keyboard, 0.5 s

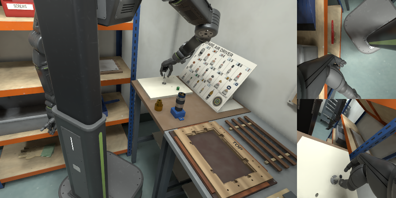R 151 501 1045, 0 100 0, -98 0 22, 13, tips 13 21 104, 13 57 105, 5 36 63, -9 34 56, -18 33 50. L -480 750 745, -36 58 -73, -12 -81 -58, 81, tips 13 10 103, 18 -89 104, 3 -90 105, -11 -90 102, -24 -88 86. Base. Camera 1375, 5 55 83, 100 -9 0

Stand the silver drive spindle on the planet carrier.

R> d1 s1
